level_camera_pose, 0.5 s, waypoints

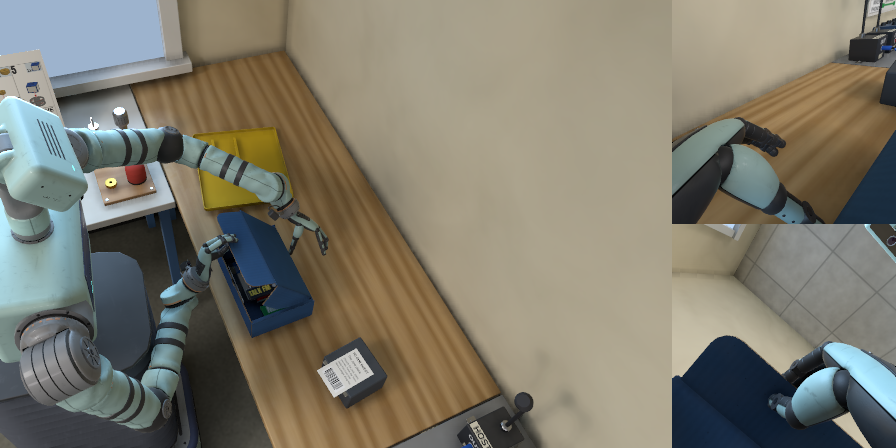R -107 1154 793, 82 -17 54, -15 -99 -7, 0, tips 14 37 102, 17 47 105, 4 47 104. L 80 1310 881, 5 82 -57, -100 0 -9, 79, tips 12 6 105, 18 -86 105, 3 -86 106. Base. Camera 1376, 10 80 60, 99 -12 0
R473789448582483554485401493000t500500500i500500500m500500500 L520827470505582443400500491079t500500500i500500500m500500500 B500500500

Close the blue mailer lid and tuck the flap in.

R474794449582483554484401493000t502519490i499481490m500492496 L520828470505582443400500491080t500503499
